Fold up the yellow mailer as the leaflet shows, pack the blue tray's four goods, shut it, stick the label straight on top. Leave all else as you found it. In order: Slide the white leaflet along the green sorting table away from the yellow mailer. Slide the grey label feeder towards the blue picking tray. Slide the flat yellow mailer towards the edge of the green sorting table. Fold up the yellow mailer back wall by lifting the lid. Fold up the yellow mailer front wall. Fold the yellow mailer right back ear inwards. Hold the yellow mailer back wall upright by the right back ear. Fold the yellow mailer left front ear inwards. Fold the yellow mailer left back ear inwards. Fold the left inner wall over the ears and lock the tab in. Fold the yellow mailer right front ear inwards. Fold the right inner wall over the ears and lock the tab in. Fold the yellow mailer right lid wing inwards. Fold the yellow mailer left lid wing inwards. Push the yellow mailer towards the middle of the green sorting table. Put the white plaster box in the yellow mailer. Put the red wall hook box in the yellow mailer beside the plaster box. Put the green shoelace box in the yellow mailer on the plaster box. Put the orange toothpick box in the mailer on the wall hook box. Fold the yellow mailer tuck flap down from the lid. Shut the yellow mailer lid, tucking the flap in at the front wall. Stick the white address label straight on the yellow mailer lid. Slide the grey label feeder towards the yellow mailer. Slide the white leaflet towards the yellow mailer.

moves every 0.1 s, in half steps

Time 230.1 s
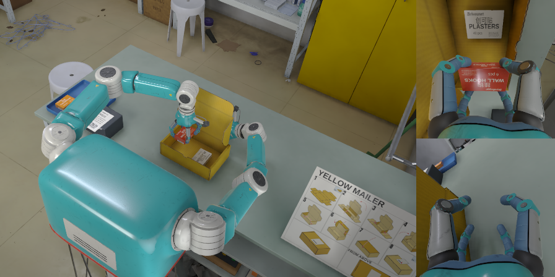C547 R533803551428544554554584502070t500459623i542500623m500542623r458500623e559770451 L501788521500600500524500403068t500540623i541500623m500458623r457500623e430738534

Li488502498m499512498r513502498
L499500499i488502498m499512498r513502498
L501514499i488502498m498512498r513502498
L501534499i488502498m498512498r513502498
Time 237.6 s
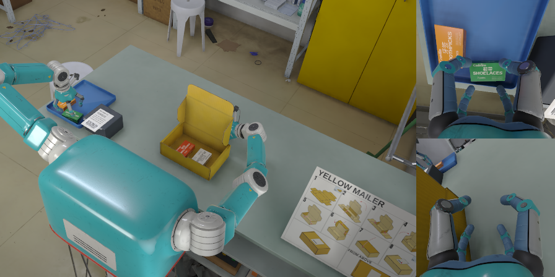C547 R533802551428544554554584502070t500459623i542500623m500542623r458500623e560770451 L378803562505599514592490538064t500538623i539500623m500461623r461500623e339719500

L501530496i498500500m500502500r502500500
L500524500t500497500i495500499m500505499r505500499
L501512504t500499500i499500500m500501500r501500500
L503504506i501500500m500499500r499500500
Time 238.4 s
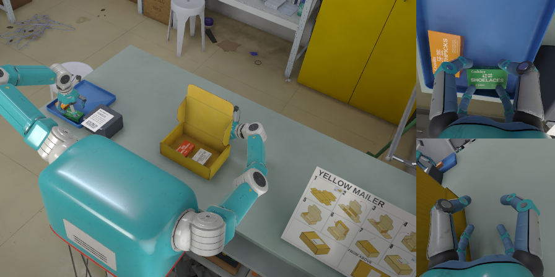C547 R533802551428544554554584502070t500459623i542500623m500542623r458500623e560770451 L380807565506599514591489539061t500537623i538500624m500463623r463500623e340722503

L504504513
L504502510r499500501
L503490506
L501476501t500505501i504500500m500495501r494500501
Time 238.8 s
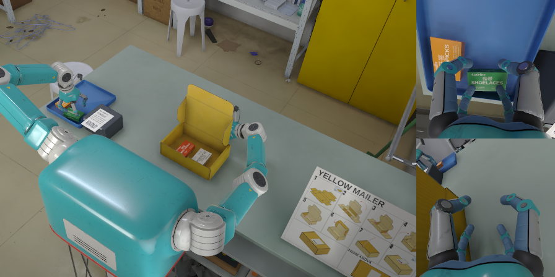C547 R533803551428544554554584502070t500459623i542500623m500542623r458500623e560770451 L381806567506599514591489539062t500537623i538500624m500462623r462500624e341723505

L499464499499500501500t500509500i509500499m500491500r490500500
L499462496494500503500r492500499
L499476496489500505500i506500500
L499492496482500507500
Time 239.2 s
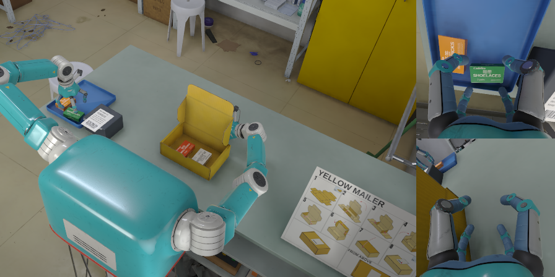C547 R533802551428544554554584502070t500459623i542500623m500542623r458500623e560770451 L380801566503600508592494540078t500546623i546500623m500454623r454500623e341722504

L499498496483500505500i501500500m500499500
L499500496487500504500
hold
L499498499499500501500
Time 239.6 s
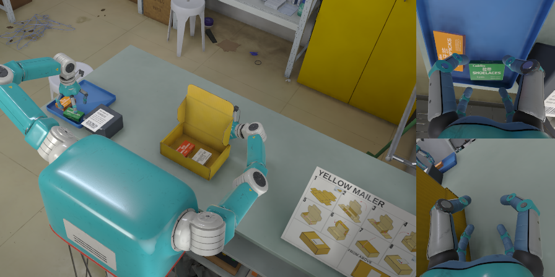C547 R533802551428544554554584502070t500459623i542500623m500542623r458500623e560770451 L380801566500600500592500540079t500546623i547500623m500453623r453500623e343725508

hold
hold
L503508492
L506520486
L504532487
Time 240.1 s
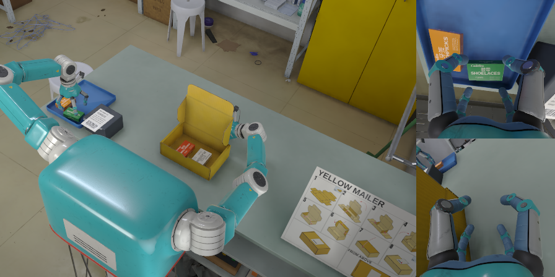C547 R533802551428544554554584502070t500459623i542500623m500542623r458500623e560770451 L381803564500600500592500540079t500546623i547500623m500453623r453500623e343725508

L503540494
L503536497
L500526497
L499512499r501500500e504498504
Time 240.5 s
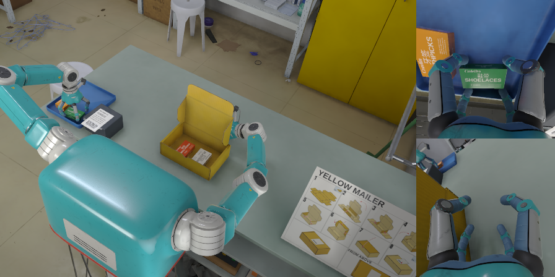C547 R533803551428544554554584502070t500459623i542500623m500542623r458500623e560770451 L381811564500600500592500540079t500546623i547500623m500453623r453500623e343728509

hold
hold
hold
Lt500496500i496500500m500504500r504500500
Lt500488500i488500500m500512500r512500500
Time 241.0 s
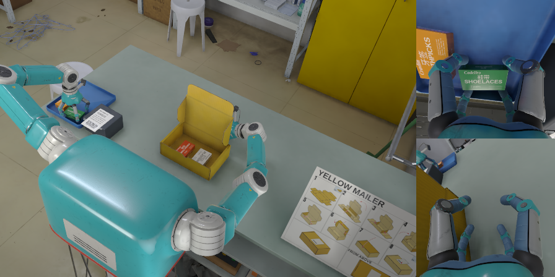C547 R533802551428544554554584502070t500459623i542500623m500542623r458500623e560770451 L381812564500600500592500540079t500546623i546500623m500454623r454500623e344727510

L500498497t500488500i488500500r512500500
Lt500488500i488500500m500512500r512500500
Lt500499500i498500500m500503499r503500500
L499498499t500496498i493500498m500508497r508500498
